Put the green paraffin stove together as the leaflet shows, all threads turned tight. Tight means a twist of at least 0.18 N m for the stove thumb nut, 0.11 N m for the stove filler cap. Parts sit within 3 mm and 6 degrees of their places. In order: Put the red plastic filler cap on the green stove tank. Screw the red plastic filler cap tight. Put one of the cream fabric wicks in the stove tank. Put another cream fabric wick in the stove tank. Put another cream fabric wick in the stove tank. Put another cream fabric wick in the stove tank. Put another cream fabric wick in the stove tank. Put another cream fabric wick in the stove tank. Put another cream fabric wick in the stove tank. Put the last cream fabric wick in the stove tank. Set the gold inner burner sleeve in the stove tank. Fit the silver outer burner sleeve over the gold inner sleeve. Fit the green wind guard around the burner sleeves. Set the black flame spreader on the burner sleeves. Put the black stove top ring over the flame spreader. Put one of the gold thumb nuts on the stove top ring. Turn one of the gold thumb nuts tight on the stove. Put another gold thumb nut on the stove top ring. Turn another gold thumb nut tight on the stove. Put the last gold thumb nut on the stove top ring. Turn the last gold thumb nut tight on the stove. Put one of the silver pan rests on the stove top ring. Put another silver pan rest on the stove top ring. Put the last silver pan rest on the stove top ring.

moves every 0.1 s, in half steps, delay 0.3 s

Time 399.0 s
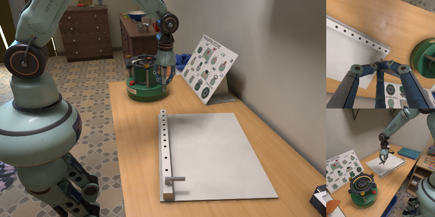C532 R500609482494600502491497600002t500493644i508504645m491504645e439492458

R498476610507442501500
R499476606507444501500
R498476607506444500500
R497476609506444500500i473488480m527489480
R497478603507446501500
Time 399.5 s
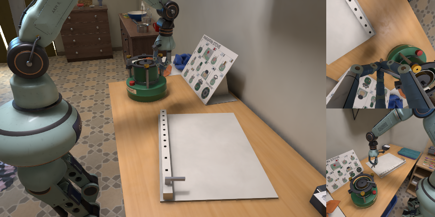C532 R500602512492600504440492580002t500493644i508505645m491504645e440497470

R499478595507450501500
R499482572506462500500
R498488551504474499500
R499494524503488500500t500516490i473489479
hold
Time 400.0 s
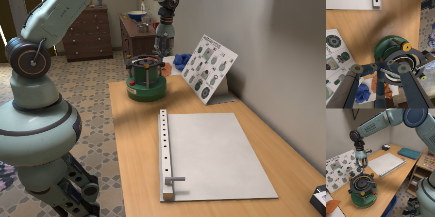C532 R500596538490599504411489543002t500493644i508505645m491505645e442506483

hold
R500500500
R500502500
R504516499500500497500
R506532497499500496500
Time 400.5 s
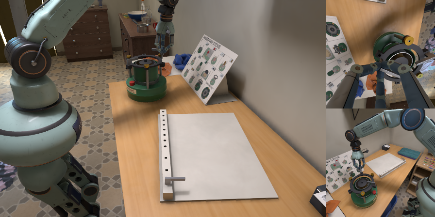C532 R500596541489599504408489538002t500493644i508505645m491505645e443507485

R504534499t500515491m528489479
R503526500
hold
R499504499
hold
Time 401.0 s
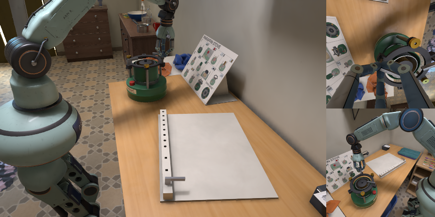C532 R501602541491600504408491538002t500493644i508505645m491505645e444509486

R500500500
hold
R500508500
R500516500
R500518500t500514491m528490479
R500514500
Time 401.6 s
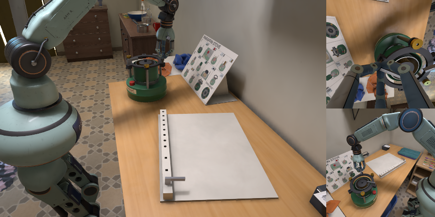C532 R501603541491600504408491538002t500493644i508505645m491505645e444509486

R500508500
hold
Ri472489478m529489478
hold
Rt500511494i478490485m522490485
Rt500504498i492497496m508497496
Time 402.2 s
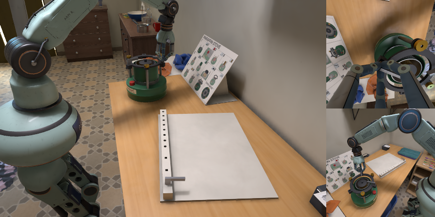C532 R501606541491600504408491538003t500493645i509505645m490505645e445511486

Rt500499500i501500500m499501500
Rt500497500i502502500m498502500
Rt500495500i504502500m496502500
Rt500490501i507504501m493504501
Rt500491501i507505501m493505501
Rt500494501i504503501m497503501
Rt500497501
hold
R500496500
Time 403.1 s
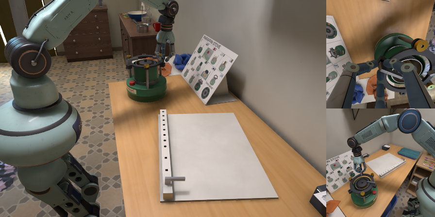C532 R501607541491600504408491538022t500482646i516509646m483510646e445511487

R500478500
R500456497
R498438484500506500500
R500432466497516500500
R501458436497530500500
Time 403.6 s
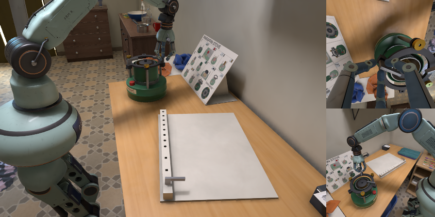C532 R501602541491600504408491538023t500480646i517510647m483510646e444509486

R502496409497542500500
R503518397496548501500
R502524398496548501500
R502526401494548500500
R502526398494550500500
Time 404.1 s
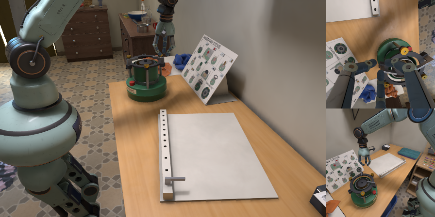C532 R501595522493600504424492565023t500480646i517510647m483510646e439498474

R502528398496550499500
R502526398496548499500
R502526398494548500500
R502526398496548501500
R503528397496548501500
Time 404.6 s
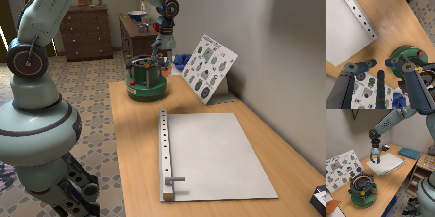C532 R501602494495600504462495592023t500480646i517510647m483510646e437491462

R503526400494548500500
R502526398494550500500
R502526398496548499500
R502526398496546499500
R501526400497548500500
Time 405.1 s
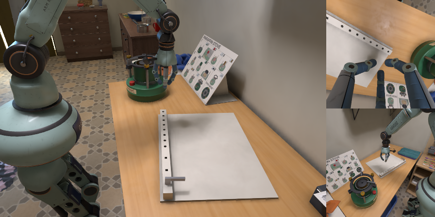C532 R501609466495600503507498600023t500480646i517510647m483510646e439490451

R502528398497550500500
R502526398496548499500
R501526397496548499500
R502526395499548499500
R502526398499548499500
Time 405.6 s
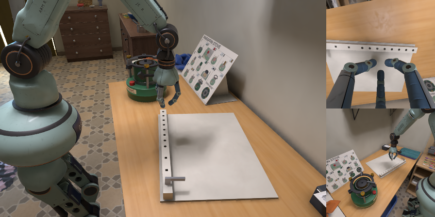C532 R501616438497600502551500586023t500480646i517510647m483510646e442491440

R503526400496548499500
R502526401496548499500
R502528398499548499500
R503526400499548499500
R502526398496548499500
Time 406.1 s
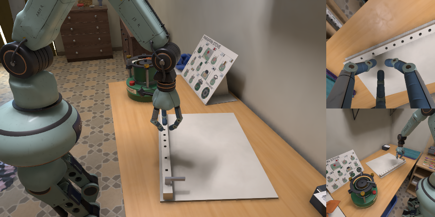C532 R501624409499600502584500554023t500480646i517510647m483510646e446496426

R501524405496546499500
R501522417499542499500
R502516435499532499500
R502512452497522500500
R501506476497510500500
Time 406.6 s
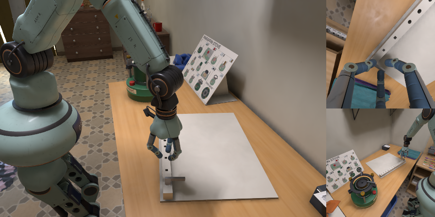C532 R501630385500600501599500517023t500480646i517510647m483510646e449502415

R499502493
hold
R499500501500500500500
R501502501
R501516501
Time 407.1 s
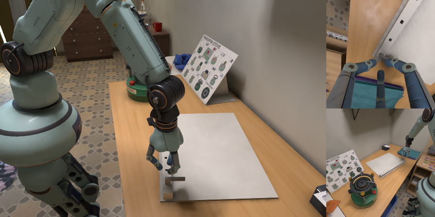C532 R501632377500600500600500503023t500480646i517510647m483510646e450506409

R500532500500502500500
R500544500
R500550500
R500544500
R500534500
R500516500
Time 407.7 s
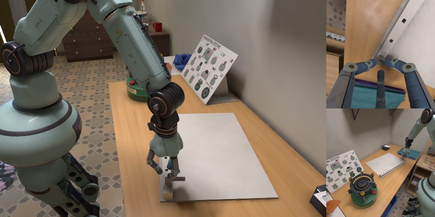C532 R501640377500600500600500502023t500480646i517510647m483510646e454511407

R500506500
hold
hold
Rt500505500i496497500m503498500
hold
Rt500505500i496497500m504498500
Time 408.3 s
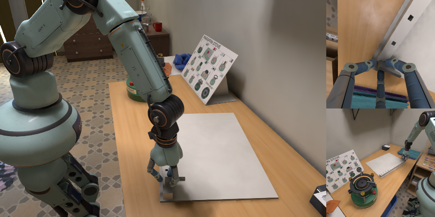C532 R501646377500600500600500502023t500480646i517510647m483510646e456514406

Rt500505500i495497500m504497500
Rt500505500i495498500
Ri496498500m504497500
Rt500501500i498499499m501499500
Rt500510494i486492491m513493492
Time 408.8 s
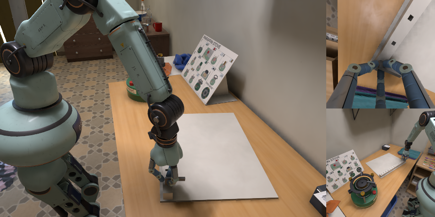C532 R501646377500600500600500502010t500488647i511506647m488507646e456514406

Rt500519488i476486481m524487482
Rt500520487i475486480m525486481
Rt500513493i482491488m517491489
Rt500513492i481490487m519490487
Rt500514492i479490486m520489486
Rt500515491
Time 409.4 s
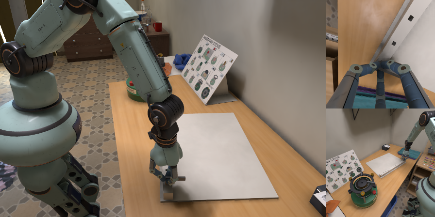C532 R501646377500600500600500502003t500491645i509504645m490505645e456514406

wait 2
R500496500
R500478500
R500456503
R497434511500502500500
R495422525500506500500t500514492m521491486
R489430554500512500500t500516490i477488483m524489483
R487448582500516500500t500518488i474486479m526488480
